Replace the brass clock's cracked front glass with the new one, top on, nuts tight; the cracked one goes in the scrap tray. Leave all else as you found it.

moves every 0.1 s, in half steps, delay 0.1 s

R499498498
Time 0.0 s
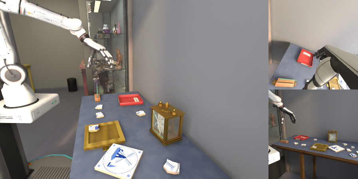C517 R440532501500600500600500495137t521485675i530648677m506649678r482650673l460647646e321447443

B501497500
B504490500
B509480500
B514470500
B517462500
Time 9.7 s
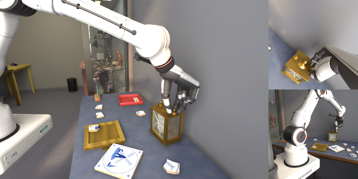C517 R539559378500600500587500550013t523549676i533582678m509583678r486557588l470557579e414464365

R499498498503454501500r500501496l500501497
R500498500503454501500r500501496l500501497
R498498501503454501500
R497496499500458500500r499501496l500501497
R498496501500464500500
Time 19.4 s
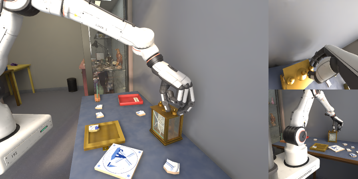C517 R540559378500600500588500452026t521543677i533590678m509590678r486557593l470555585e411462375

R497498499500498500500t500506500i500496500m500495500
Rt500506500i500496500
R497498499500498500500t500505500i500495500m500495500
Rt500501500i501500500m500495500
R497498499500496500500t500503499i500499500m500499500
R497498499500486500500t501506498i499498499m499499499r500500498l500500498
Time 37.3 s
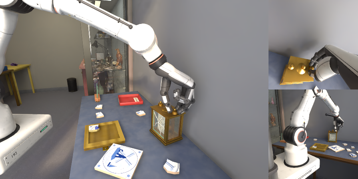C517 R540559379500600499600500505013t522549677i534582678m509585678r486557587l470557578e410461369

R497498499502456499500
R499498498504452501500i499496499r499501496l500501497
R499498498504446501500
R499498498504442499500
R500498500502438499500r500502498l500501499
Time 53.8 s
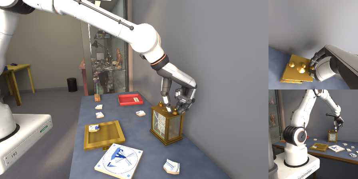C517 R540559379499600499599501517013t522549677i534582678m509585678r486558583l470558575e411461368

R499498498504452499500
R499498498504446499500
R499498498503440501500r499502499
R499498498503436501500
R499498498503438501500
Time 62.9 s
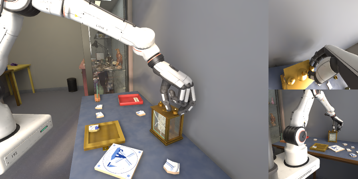C517 R541559379501600500590499456025t522543676i534589678m509590678r486557594l469556584e411462375

hold
Rt500503500i500496500m500496500
R497498499501498502500t500504500m500495500
Ri499495500
R497498499500498500500t500503500i499495500m501500500
Rt500503500i500495500m500501500
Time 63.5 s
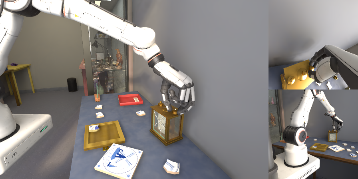C517 R541559379500600500590500457018t522547676i534585678m509586678r486557594l469556584e411462375

R497498499500496500500i500501500
R497500499500486500500t500499500i500499499m500499499
R497500499500476500500t500503499i499497499m500497499r500500498l501500499
R497498497502464499500t500507498i499494499m500495499r500500496l501501496
R497498497502456499500t500509498m500495499r500500496
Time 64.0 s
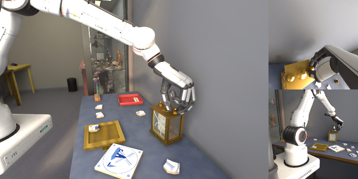C517 R541559379500600500596500471016t522548676i534583678m509586678r486557593l470556584e410461373

R497498497502456499500r500500496l501501496
R497498497502458499500i499494498r500500496l501501497
R497498497502458499500r500500496l500501497
R497498497502458499500r500501496l500500497
R497498497503458501500i499495498r500501496l500501497
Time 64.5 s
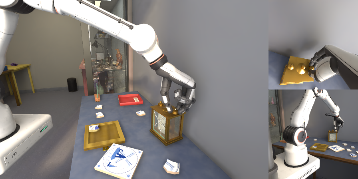C517 R540559379500600499600500507014t522549676i534582678m509585678r486557587l470558578e410461369

R499498498504458501500
R499498498504452499500r499501496l500501497
R499498498502446499500
R499498498503444501500
R499496498504440501500r500502498l500501499
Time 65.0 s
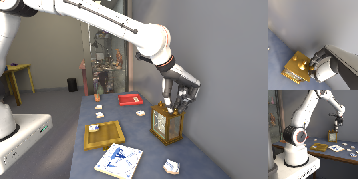C517 R541559379500600499584501554014t522548676i534582678m509585678r486559581l469559573e418467364

R499498496504438501500
R499498498503442501500
R499498498503452501500
R499498498503462501500
R497498499503474501500
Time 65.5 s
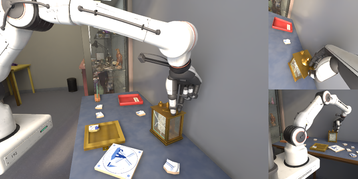C517 R541559378500600499550500587014t522548676i534582678m509585678r486560580l469560573e428476360

R497498499501488502500
hold
Rt500507498i499497499m500498499r499501499
Rt500506498
Rt500504499i500498500m500499500
R498496501t500501500i500499500m500499500r501500500
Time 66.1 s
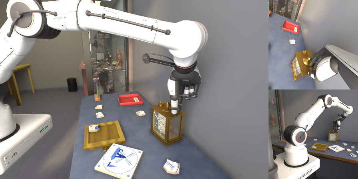C517 R541559378500600500539500592014t522548676i534582678m509585678r485561579l469560573e431481359

R498496501500504500500t500499500i500500499m500501500
R498496501500516500500t500499500i500501500
R497496499500530500500t500498500i500502500m500502500
R497496499499542498500t500498500i500503500m500503500
R498496501499552498500t500497500i500504500m500504500
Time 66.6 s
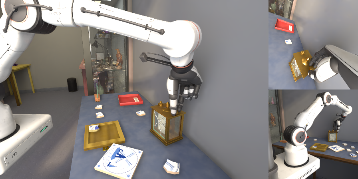C517 R541559378499600500553501585019t522546677i534584678m509587678r487561580l469560573e428477360

R496496501499560498500m500502500
R496498501499564498500i500503500m500501500r500498503l501498503
R498498501499560498500i500502500r499499505l500498504
R498496501497554499500r500496507l501497508
R498496501497550499500r499498509l500499504
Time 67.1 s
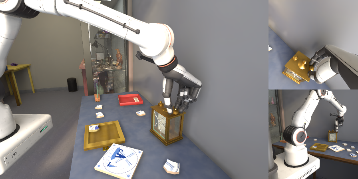C517 R541559378499600501592501539025t522543677i534589678m509590678r486558585l469558577e414464365

R496496501497546497500r500499506
R498498501497542499500r500501505l500500502
R498498501497542499500t499500500r500500503
R498498501496542499500i499501500r500500503
R498496501497542499500l500500502
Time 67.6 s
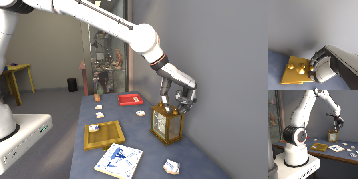C517 R540559379500600501600500499025t521543677i534589678m509590678r486557593l469557581e410461370

R498498501498544501500
R497500499496546501500l501500502
R500500500496542499500l501499501
R499500498497534499500l501499501
R499498498498522501500l500499501
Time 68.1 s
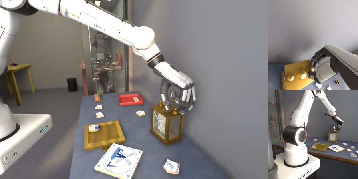C517 R541559379500600501593500463025t521543677i533590678m509590678r486557594l470556584e410461374

R499498498498510501500
hold
hold
hold
Rt500505500i500495500m500495500
R497498499500498500500
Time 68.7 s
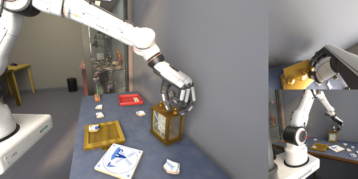C517 R541559379500600500590500457024t521544677i533589678m509589678r486557594l469556584e411462375

Rt500505500i500495500m500494500
Rt500505500i500495500m500499500
R497498499500498500500t500499500i500495500
R497498499500496500500t500502500i500499500m500497499l501500500
R497498499500486500500t501506498i500499499m500495498r500500498l501500499
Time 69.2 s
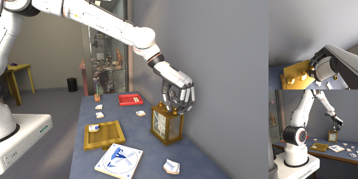C517 R541559379500600500591500459017t521547677i534583679m509586679r486557594l469556584e411462375

R496500499500474500500r500500496l501501496
R496498499500464500500t500507498i499497499r500500496
R497498499502458499500t500507498m499495498r500500496l501501496
R497498499502456499500t500508498i499496499m499494498r500500496l501501497
R497498497502456499500t500509497i499496498r500500496l501501497
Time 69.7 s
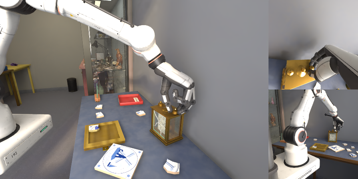C517 R541559379500600499599500487015t522549677i533584678m509585678r486557589l470557580e410461372

R497498497502458499500m500494498r500501496l500501497
R499498496504458501500r500501496l500500497
R499498498504458501500i500495499r499501496l500501497
R499496498502456499500
R497496499502454499500r499501497l500501497
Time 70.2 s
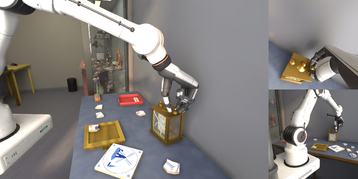C517 R541559379500600499595501531014t522549676i534583678m509584678r486558582l470558574e413463367

R497498499504448499500
R499498498504444501500
R499496498503440501500r500502499l500501499
R499496498503438501500
R499496498503442501500
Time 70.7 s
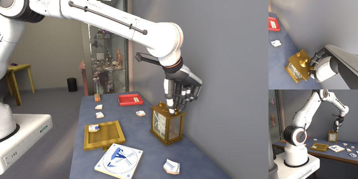C517 R541559378500600499565501576014t522548676i534583678m509584678r486560580l469560572e423471361

R499498498503452501500
R497498499503464501500
R497496499503474501500
R498496501501488502500
hold
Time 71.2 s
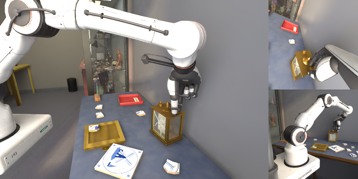C517 R541559378501600500539500592014t522548676i534583678m509584678r486560580l469560572e430480359

R498496501501500502500t498508498i499498499m500497498r500501499
Rt498507498
R497498499m500497499l501499501
Rt499505499i500499500m500498500
Rt500501500m500499500l500500501
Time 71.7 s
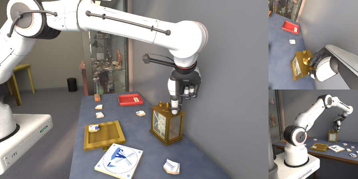C517 R541559378500600500539500592015t521548676i534583678m509585678r486561579l469559572e431481359

R498496501500506500500t501499500i500501500m500500499l500501500
R498496501500516500500t501499500i500501500m500501500
R498496501500528500500t500498500i500502500m500502500
R497496499500542500500t500498500i500503500m500503500
R496496499499554498500t500496500i500504500m500504500
